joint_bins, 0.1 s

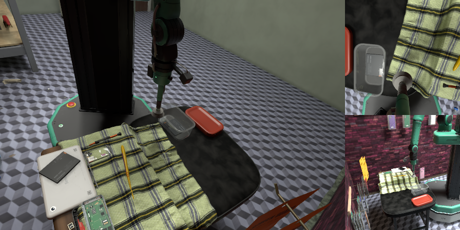R joints -44 38 48 82 2 12 -2, 315 253 574, 0 1 -100, 70 -71 -1, 40. Torso joints 607. Camera 825 207 1014, -75 14 -65, 6 99 14

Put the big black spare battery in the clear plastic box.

141 128 128 128 129 129 110 255 128
